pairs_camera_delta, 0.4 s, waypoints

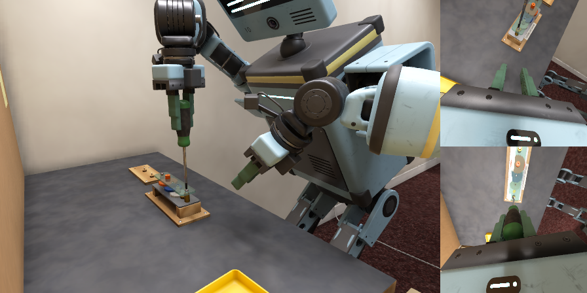R -82 -51 590, 1 96 26, 57 -22 79, 29. L 46 63 530, -52 64 57, 58 -22 78, 30. Base. Camera 322, -2 -97 -25

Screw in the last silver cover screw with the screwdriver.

R: position x=-1 y=-3 z=-1 rotation rx=-1.0 ry=-42.4 rz=-11.0 grip=-28 | L: position x=+0 y=+0 z=+0 | base forward=-1 left=+0 turn_left=+0.0
